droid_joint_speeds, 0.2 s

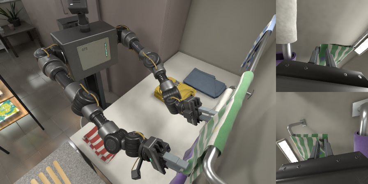R joints 85 1 -126 11 37 -22 27, 920 -170 1225, 85 13 51, 50 7 -86, 16. L joints 89 -4 -128 27 36 -41 18, 892 62 1214, 85 -9 51, -51 5 86, 22. Torso joints 687. Base. Camera 919 -364 1649, -50 49 -72, 67 74 4

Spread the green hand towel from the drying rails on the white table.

[0.03, -0.12, -0.81, -0.27, -0.29, -0.33, 0.86, 0.90, -0.06, -0.07, -0.03, -0.22, -0.06, 0.08, 0.11, 0.87, 0.001, 0.000, 0.000, 0.00]
